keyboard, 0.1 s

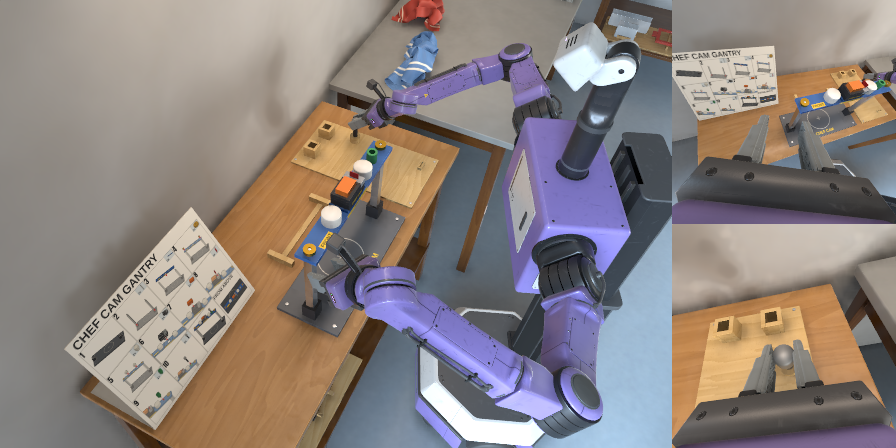R 77 1221 1411, -66 67 34, 46 0 89, 26. L -8 863 584, -47 64 61, 80 0 61, 42. Camera 1269, 1 78 63, 100 -1 0

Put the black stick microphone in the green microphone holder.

R> r12 x26
